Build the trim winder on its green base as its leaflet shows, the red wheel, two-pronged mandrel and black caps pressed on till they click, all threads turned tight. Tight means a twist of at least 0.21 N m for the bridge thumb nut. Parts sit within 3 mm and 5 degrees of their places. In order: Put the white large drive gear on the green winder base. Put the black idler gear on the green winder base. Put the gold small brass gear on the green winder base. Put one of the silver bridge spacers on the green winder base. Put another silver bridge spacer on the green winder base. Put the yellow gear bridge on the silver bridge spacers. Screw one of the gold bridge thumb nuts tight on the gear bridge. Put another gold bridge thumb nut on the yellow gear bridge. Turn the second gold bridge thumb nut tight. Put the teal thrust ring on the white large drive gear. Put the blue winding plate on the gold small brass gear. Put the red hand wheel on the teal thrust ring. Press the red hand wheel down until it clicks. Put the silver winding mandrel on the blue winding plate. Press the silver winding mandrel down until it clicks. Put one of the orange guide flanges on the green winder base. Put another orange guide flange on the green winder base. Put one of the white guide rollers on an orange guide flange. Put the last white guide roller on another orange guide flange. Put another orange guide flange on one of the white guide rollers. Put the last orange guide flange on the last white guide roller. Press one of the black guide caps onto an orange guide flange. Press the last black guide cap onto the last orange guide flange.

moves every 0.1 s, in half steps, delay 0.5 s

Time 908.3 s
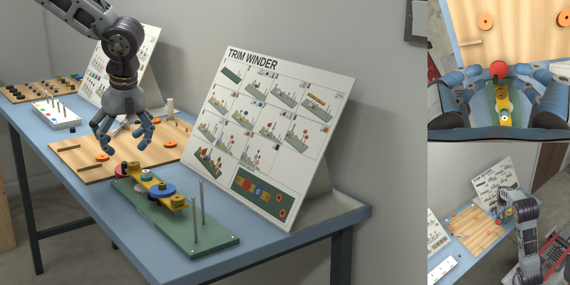C520 R444605543487597519591504542049t518467632i518533632m482535644r482466644e374491529

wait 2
R497514503
R495530505
R494540508
R496540507
R496536507
R497530505
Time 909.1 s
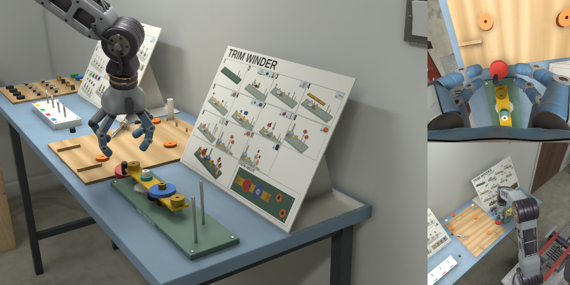C520 R444605543487597519591504542049t518467632i518533632m482539646r482461647e374491529

R499524502
R500516500
R500508500
hold
hold
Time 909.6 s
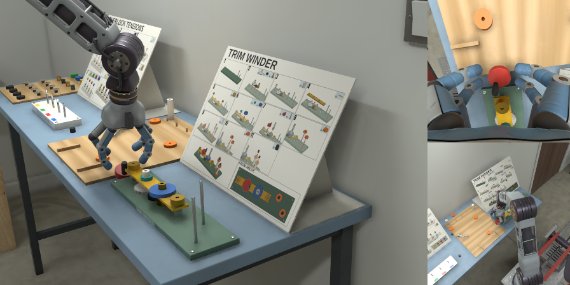C520 R443615545487597519591504542049t518467632i518533632m482539646r482461647e378494530

hold
Rm500489500r500511500
hold
Rm500489500r500511500
Rm500490500r500511500
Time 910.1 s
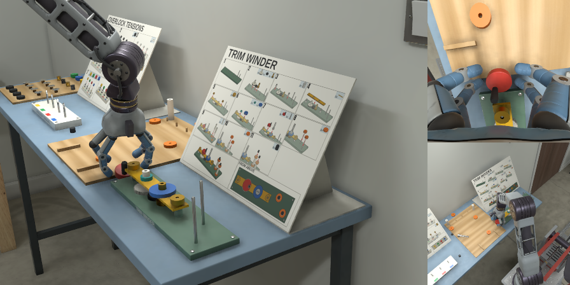C520 R443618545487597519591504542049t518467632i518533632m482539646r482461647e380495530

Rm500489500r500511499
Rr500511499
Rm500489499
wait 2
R500494500
R500486500
R500484500
R500488500
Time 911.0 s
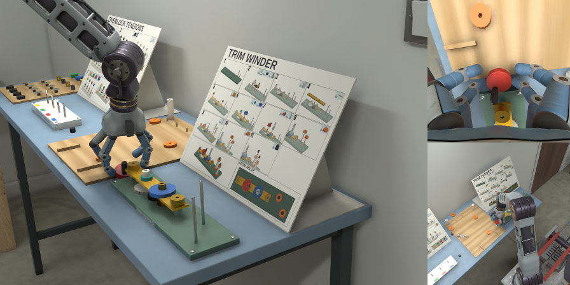C520 R443618545488597519591504542049t518467632i518533632m482531648r482468648e380495530

R500494500
hold
hold
R497482505500492498500
R495460505499484494500
R505442488496474491500
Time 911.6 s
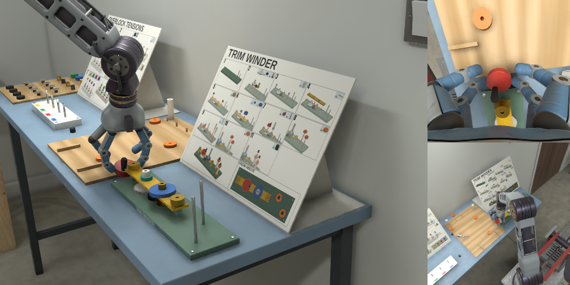C520 R443615545487597519591504542049t518467632i518533632m482531648r482469648e378494530

R518436465495464487500
R531442443492460485500
R538456427491460488500
R545468421489460488500
R545476421489462488500
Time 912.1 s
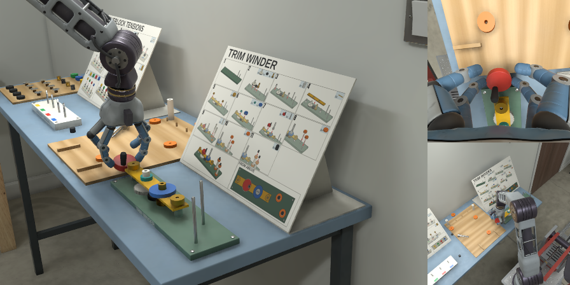C520 R442611546488598518588502547049t518467632i518533632m482531648r482469648e375492530

R541486432489466490500
R532494445490474494500
R522502464493482496500
R511504479495490497500
R506504490498496499500
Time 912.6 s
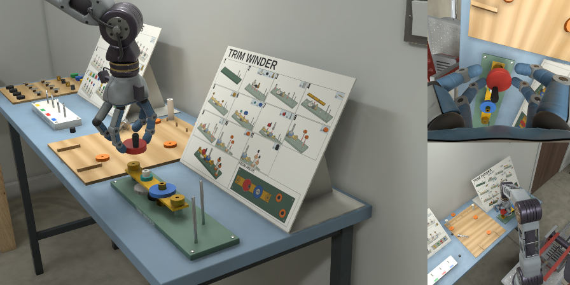C520 R452597528496600507563497577049t518467632i518533632m482531648r482469648e372490525

hold
R500500500
hold
hold
hold
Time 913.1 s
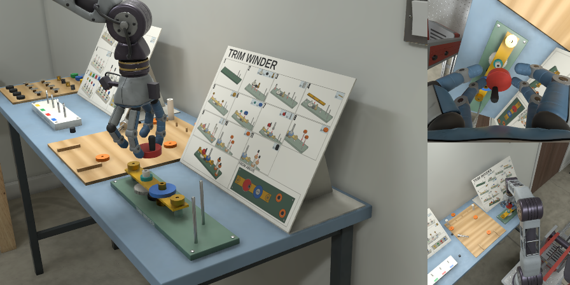C520 R459596517500600501548500588049t518467632i518533632m482531648r482469648e374492523

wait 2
R493516506498500499500
R488532509497500497500
R484538510497502495500
R486534510
R491528506
R497522503500500498500
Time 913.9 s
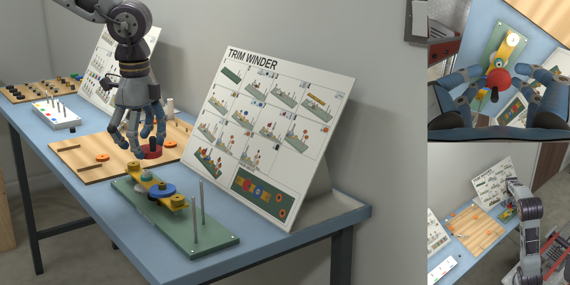C520 R459597517500600500548500588049t518467632i518533632m482531648r482469648e375492523

R498516500
R500510500
hold
R500502500
hold
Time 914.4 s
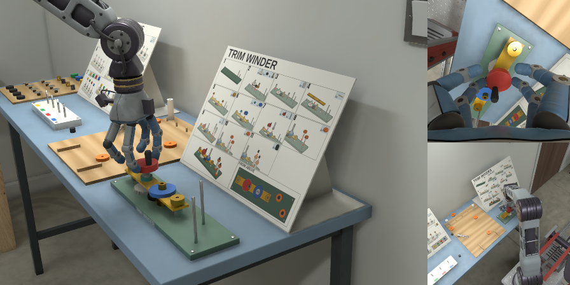C520 R456606519503600498549500587049t518467632i518533632m482531648r482469648e375492524

hold
R500504500
R500506500
hold
R500502500
hold
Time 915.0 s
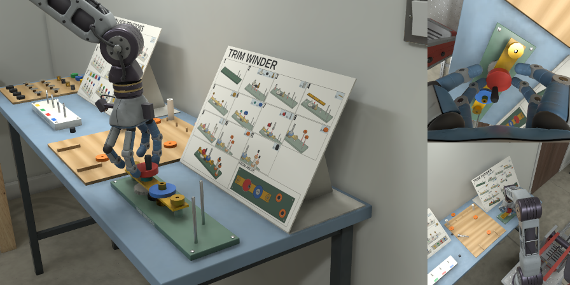C520 R456608519503600498549500587049t518467632i518533632m482531648r482469648e375492524

hold
Rm500506500r500494500
Rm500511500r500489500
Rm500513500r500487500
Rm500508499r500492499
Rm500500499r500500499
Rm500496499r500504499
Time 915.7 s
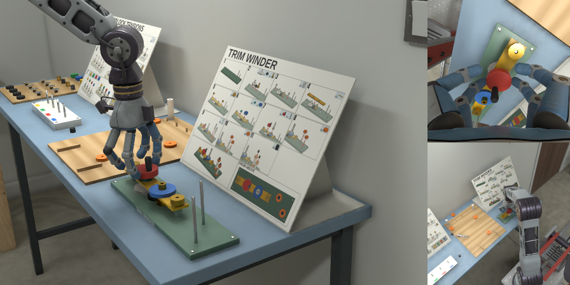C520 R456609519503600498549500587049t518467632i518533632m482531648r482468648e376492524

Rm500496499r500505499
Rm500497499
hold
hold
R500496500
R500492500
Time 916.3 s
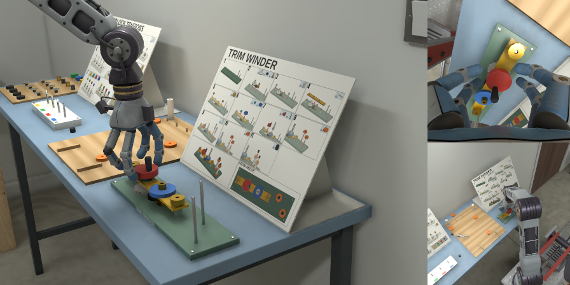C520 R456609519503600498549500587049t518467632i518533632m482541648r482459647e376492524

R500488500
R498484500
hold
R500496500
hold
hold
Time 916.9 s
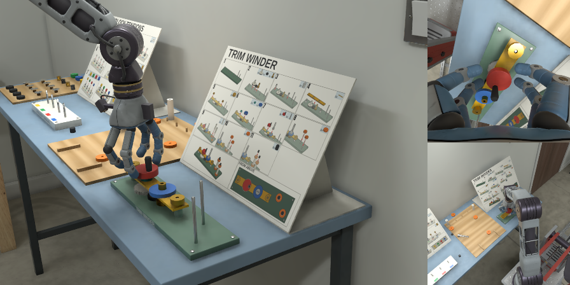C520 R456608519503600498549500587049t518467632i518533632m482538647r482462647e375492524

Rm500490501r500510501
hold
Rm500490501r500510501
Rm500489500r500511500
Rm500489499r500511499
Rm500490499r500510499
Rm500488498r500512498
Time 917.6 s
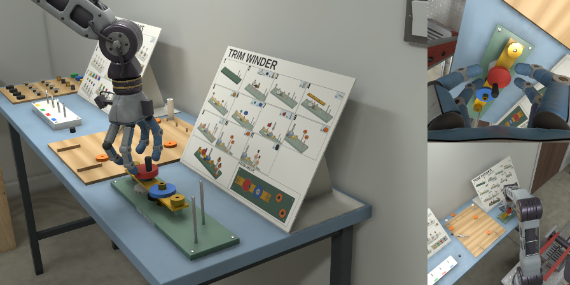C520 R455606519503600498549500587049t518467632i518533632m482536647r482464647e374491524

Rm500490498
hold
hold
hold
R500502500
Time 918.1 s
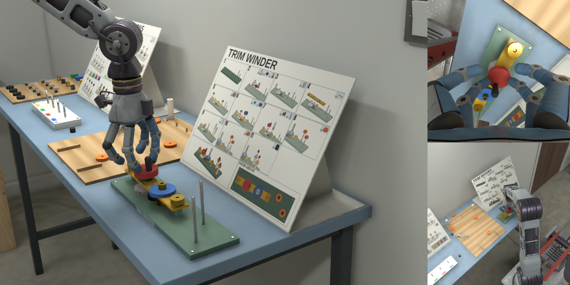C520 R456606519504600498549500587049t518467632i518533632m482523648r482478647e374491524

R500504500
R500506500
R500510500
R500516500
R500520500
R500524500
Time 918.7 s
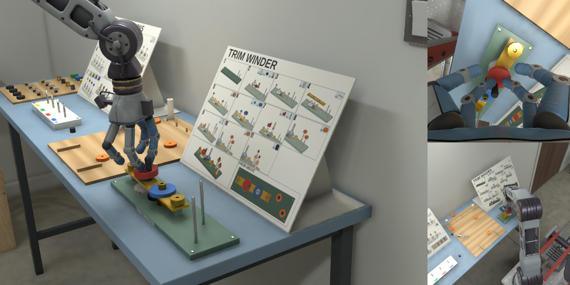C520 R456606519503600498549500587049t518467632i518533632m482513646r482487646e374491524

R500524498
hold
hold
hold
hold
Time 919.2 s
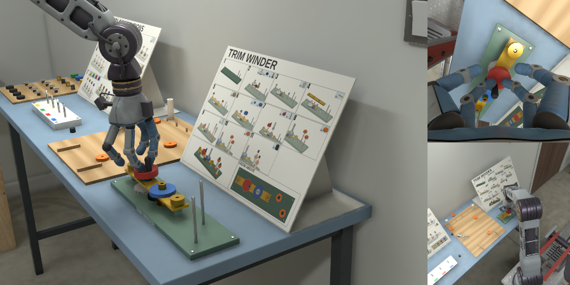C520 R456607519504600498549500587049t518467632i518533632m482513645r482487645e375492524

hold
R500514500
R500504500
R502500500
R502498500
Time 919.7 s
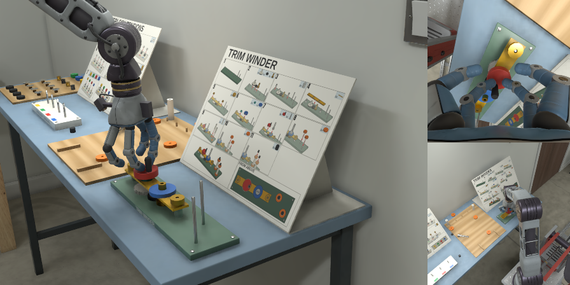C520 R455607519505600498549500587049t518467632i518533632m482513644r482487644e374491524

R500498500
hold
hold
Rm500510501r500490501
hold
Rm500511501r500490501
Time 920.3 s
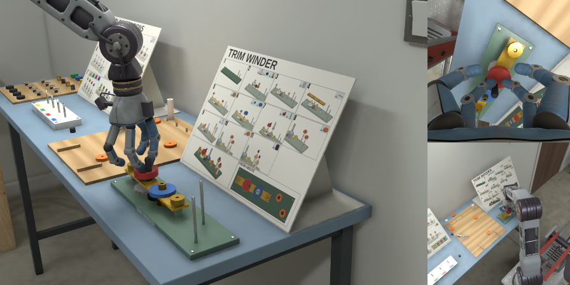C520 R456606519504600498549500587049t518467632i518533632m482513646r482487646e375492524

Rm500511501r500489501
Rm500511500r500489500
R500500498m500511500r500488500
Rm500510499r500488500
R500500500m500507500r500488500
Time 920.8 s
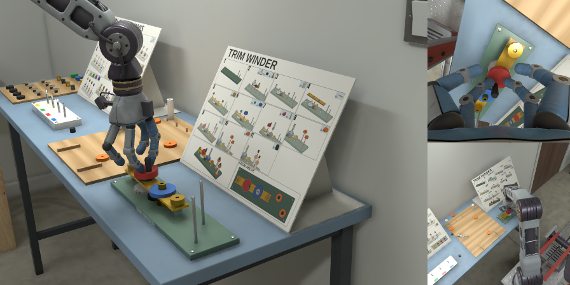C520 R456606519503600498549500587049t518467632i518533632m482519646r482482646e375492524

Rr500494500
Rr500498500
Rr500501500
hold
hold
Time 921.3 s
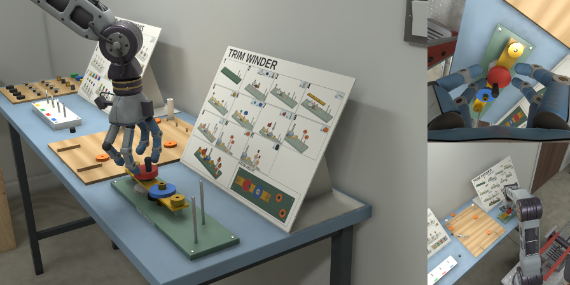C520 R456606519503600498549500587049t518467632i518533632m482534647r482467647e375492524

hold
R500502500
R500508500
R500514500
R500516500
R500516500
hold
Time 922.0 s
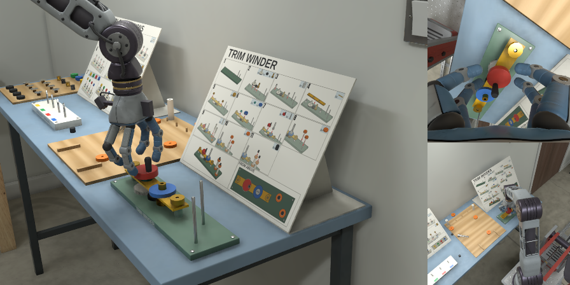C520 R456606519503600498549500587049t518467632i518533632m482538647r482462647e375492524

hold
hold
Rm500489500r500512500
hold
Rm500490500
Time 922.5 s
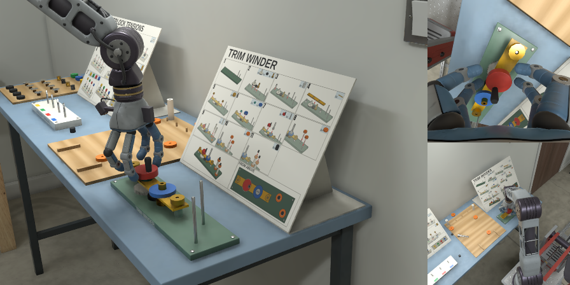C520 R456610519503600498549500587049t518467632i518533632m482538647r482462647e376492524

Rm500491499r500509499
Rm500486498r500513498
Rm500485496r500514497
Rm500485497r500515497
Rm500485497
Rm500485496
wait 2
R500492500
R500482500
